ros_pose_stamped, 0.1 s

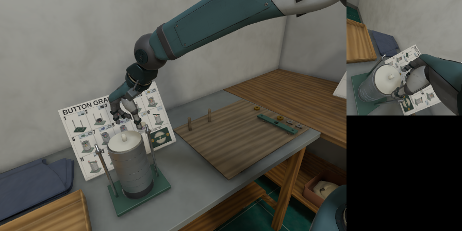R 632 141 289, 5 -2 -100, 96 26 4, 45, tips 15 8 127, 19 87 128, 5 49 105. Base. Camera 177 376 586, 63 -58 -51, -72 -68 -11
pose: {position: {x: 0.6319, y: 0.1411, z: 0.2894}, orientation: {x: 0.608, y: 0.794, z: 0.005, w: 0.027}}
gripper: {position: 0.0451}
thumb: {thumb_x: 0.0150, thumb_y: 0.0080, thumb_z: 0.1270}
index: {index_x: 0.0188, index_y: 0.0873, index_z: 0.1281}
middle: {middle_x: 0.0050, middle_y: 0.0489, middle_z: 0.1048}
base: {forward: 0.0000, left: 0.0000, turn_left: 0.000}

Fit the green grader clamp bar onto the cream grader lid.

pose: {position: {x: 0.6318, y: 0.1412, z: 0.2893}, orientation: {x: 0.608, y: 0.794, z: 0.005, w: 0.027}}
gripper: {position: 0.0701}
thumb: {thumb_x: 0.0150, thumb_y: -0.0127, thumb_z: 0.1227}
index: {index_x: 0.0149, index_y: 0.1059, index_z: 0.1232}
middle: {middle_x: 0.0060, middle_y: 0.0435, middle_z: 0.0787}
